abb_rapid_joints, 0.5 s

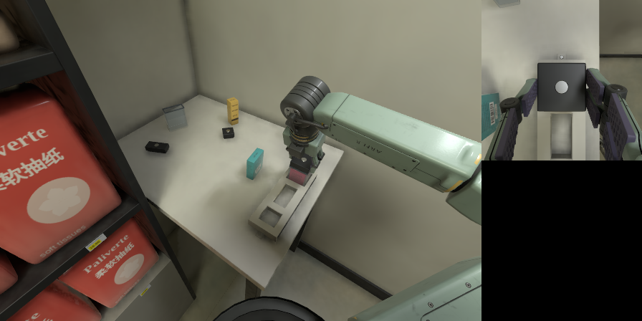R joints 60 103 -79 123 -97 89 83, 709 -4 101, 39 -13 -91, -31 -95 0, 57. Torso joints 618. Base. Head 18 45. Camera 233 25 531, 68 22 -70, 31 -95 0
MoveAbsJ [60.0,103.2,-79.1,123.4,-96.9,88.5,82.8], vmax, fine, tool0;
g_MoveTo 56.5;
Set_torso [617.9];
Set_base [0.0,0.0,0.0];
Set_head [18.2,44.5];

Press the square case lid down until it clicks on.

MoveAbsJ [60.2,103.5,-78.5,123.2,-96.4,88.7,82.5], vmax, fine, tool0;
g_MoveTo 71.5;
Set_head [18.3,44.5];
